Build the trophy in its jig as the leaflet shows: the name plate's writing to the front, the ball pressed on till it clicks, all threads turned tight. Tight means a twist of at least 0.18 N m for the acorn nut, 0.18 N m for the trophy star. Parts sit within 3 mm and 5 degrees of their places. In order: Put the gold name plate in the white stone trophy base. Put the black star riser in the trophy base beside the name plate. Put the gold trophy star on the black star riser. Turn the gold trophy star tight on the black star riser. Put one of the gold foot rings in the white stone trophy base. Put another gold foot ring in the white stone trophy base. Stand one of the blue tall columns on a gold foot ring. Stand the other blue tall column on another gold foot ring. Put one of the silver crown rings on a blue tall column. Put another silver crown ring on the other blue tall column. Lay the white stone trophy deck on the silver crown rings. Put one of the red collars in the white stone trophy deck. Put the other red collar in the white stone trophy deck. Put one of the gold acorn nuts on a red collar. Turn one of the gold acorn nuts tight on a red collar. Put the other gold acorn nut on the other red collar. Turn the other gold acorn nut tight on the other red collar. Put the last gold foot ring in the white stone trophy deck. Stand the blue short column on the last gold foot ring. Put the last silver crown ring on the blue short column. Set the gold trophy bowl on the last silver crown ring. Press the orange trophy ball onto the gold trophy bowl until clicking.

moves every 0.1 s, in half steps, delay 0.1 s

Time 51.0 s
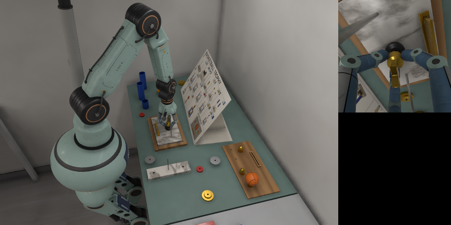C542 R488737493499600500422499563024t500480646i517511647m483510646e473591476

R502500499500576500500t500504498i493495496m505497497
R500500500500600500500t500505498i491494496m506496497
R500500500500608500500t500505497i489495495m507495496
R500500500500610500500t500506497i488496495m507495496
R500500500500610500500t500507497i487495495m508494496
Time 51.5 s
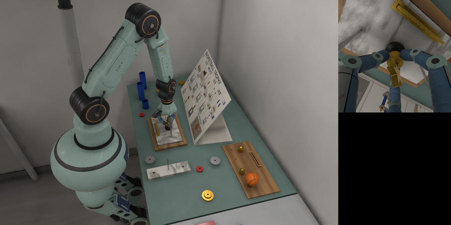C542 R489737493500600500481500598021t500482646i517509646m485510646e472591476

R501500502500610500500i487495494m509494495
R501498502500610500500
R501498502500610500500t500508497m509495496
R501500502501610502500
R502500499501608502500
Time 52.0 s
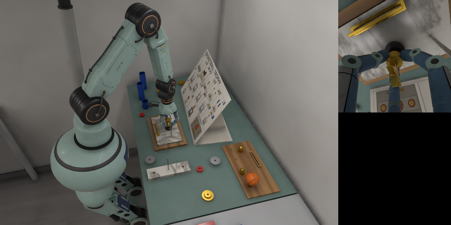C542 R488737493500600500576500565021t500481646i516509646m484508645e472591476

R502498499500588500500
R501498502500558500500t500506497i491497496m507497497
R501500502500510500500t500502499i497499499m502499499
R503500501500464500500t500499500i501500500m499500500
R500500500500424500500t500497500i503501500m498502500
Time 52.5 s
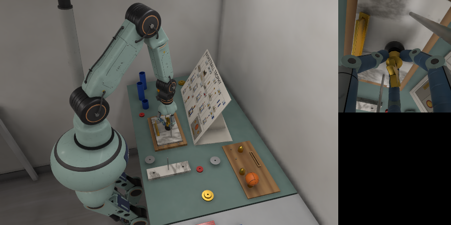C542 R489737493499600500600501509021t500481646i516509646m484508646e473591476

R500500500502400499500
R500500500502392499500i502501500
R500500500500390500500
R500500500499390498500i501501500m499501500
R500500500499390498500t500499500i501501500
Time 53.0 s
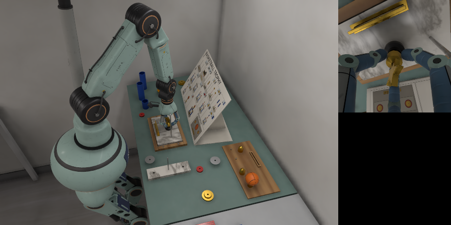C542 R489737493499600500556500583027t500478646i519510646m482510646e473591476

R500500500500388500500m498501501
R500500500500390500500m499501501
R500500500500390500500m499501501
R500500500500392500500t500504500i497498500m504498500
R500500500500412500500
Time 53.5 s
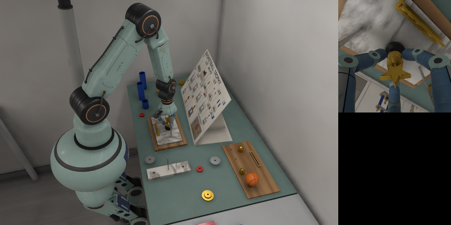C542 R489737493500600500456500590030t500477646i520511646m480511647e472591476

R500500500500438500500i497498501m505498500
R500500500500466500500t500499500i499500500m501500500
Rt500502499i496497498m505498498
Rt500504498i494496496m507497496
Rt500503499i495496497m505498497
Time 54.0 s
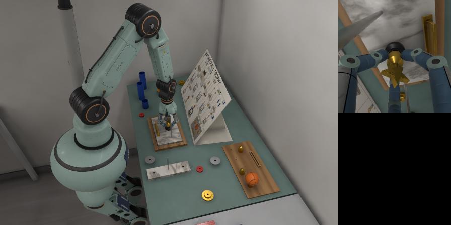C542 R489737493499600500418499558024t500480646i517511647m483509647e473591476

R502500499500504500500t500503499i495496497m506497497
R502498499500524500500t500504499i493495497m507497497
R500498500500548500500t500505498i492494496m508496496
R500500500500576500500t500506497i490494495m509494495
R500500500500598500500t500504498i491497496m506495496
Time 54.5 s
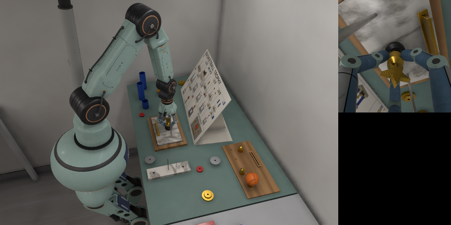C542 R489737493499600500431499572022t500481646i517509646m485510646e473591476

R500498500500608500500
R500498500500610500500t500506498i489497496m507494497
R500498500500608500500t500507497i488496495m509493496
R500498500500610500500t500508497
R500500500500612500500m509493495
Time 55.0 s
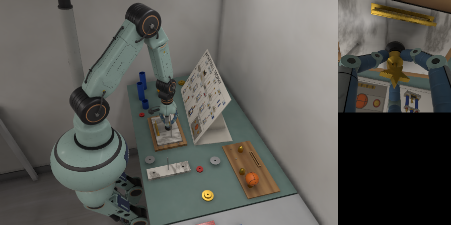C542 R489737493500600500522500597021t500481646i517509646m485509646e472591476

R500500500500610500500
R500498500501608502500
R501498502501606502500
R501500502500588500500
R501500502500560500500t500506497i491498496m507496496
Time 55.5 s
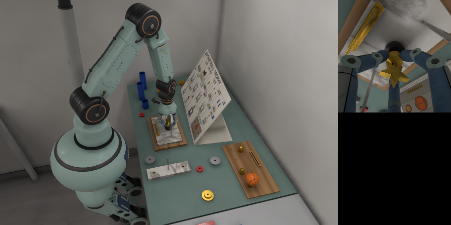C542 R489737493499600500595501530021t500481646i516509646m485508646e473591476

R501498502500510500500t500502499i497499499m503499499
R501498502500462500500t500499500i501500500m500501500
R500500500502424499500t500497500i503501500m498502500
R500500500502400499500i503501500
R500500500500392500500
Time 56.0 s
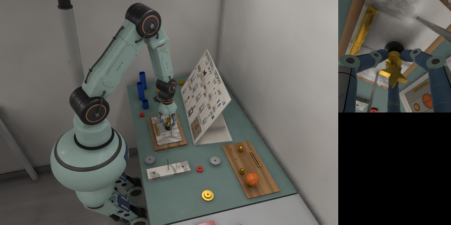C542 R489737493500600500594500535025t500479646i517510646m482508646e473591476

R500500500499390498500m498502500
R500500500499388498500i501501500
R500500500500388500500
R500500500500390500500i501501500m499501500
R500500500500388500500t500499501
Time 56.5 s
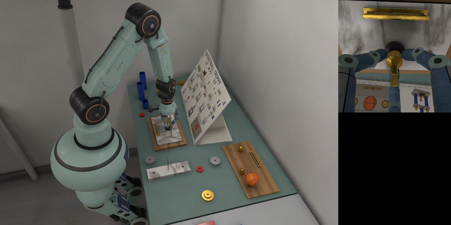C542 R489737493500600500518500598029t500477646i519511646m481511646e473591476

R500500500500392500500
R500500500500396500500t500504501i497498501m504498501
R500500500500414500500t500505500
R500500500500444500500t500506499m504498500
R500500500500490500500t500502499i498499499m502499499
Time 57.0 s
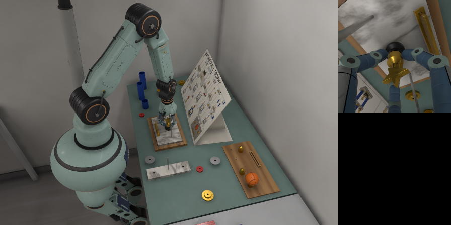C542 R489737493499600500428499569026t500480647i518511647m482510647e473591476

R500500500500536500500t500504498i494496497m506497497
R500500500500576500500t500507497i490493495m510495495
R500500500500600500500t500508497i489494495m510494495
R500500500500606500500t500509496i488495494m509493495
R500500500500610500500i487495494
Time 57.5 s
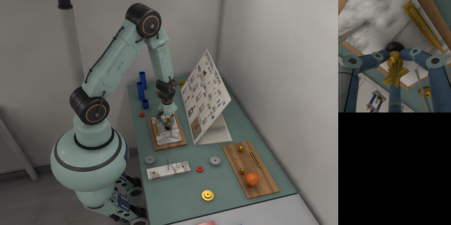C542 R489738493499600500461499592021t500482646i518509647m485510646e473591476

R500498500500610500500
R500498500500610500500i487496494
R501500502500610500500m509493495
R501498502500612500500
R501498502500610500500
